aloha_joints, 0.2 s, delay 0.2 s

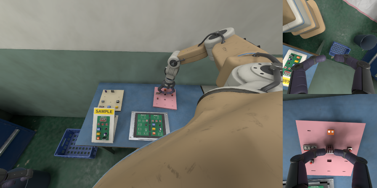R joints 78 63 -119 81 -49 0 -111, 323 -504 28, 0 0 -100, -75 -66 0, 16, tips 0 -17 129, 0 16 130. L joints 109 43 -118 124 -70 3 60, 320 287 200, 0 0 -100, 31 95 0, 19, tips 0 18 130, 0 -17 130. Torso joints 598. Base. Head -40 53. Camera 74 -49 659, 46 -39 -80, -64 -77 0
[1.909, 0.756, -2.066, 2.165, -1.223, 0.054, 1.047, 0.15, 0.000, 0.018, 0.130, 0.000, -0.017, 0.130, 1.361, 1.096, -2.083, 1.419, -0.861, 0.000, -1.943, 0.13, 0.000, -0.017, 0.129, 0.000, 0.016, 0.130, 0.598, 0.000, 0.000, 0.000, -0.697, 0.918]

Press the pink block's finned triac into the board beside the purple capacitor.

[1.910, 0.757, -2.066, 2.166, -1.223, 0.054, 1.047, 0.15, 0.000, 0.018, 0.130, 0.000, -0.017, 0.130, 1.445, 1.157, -2.062, 1.525, -0.957, -0.027, -1.920, 0.01, 0.000, -0.001, 0.120, 0.000, -0.008, 0.114, 0.598, 0.000, 0.000, 0.000, -0.695, 0.918]
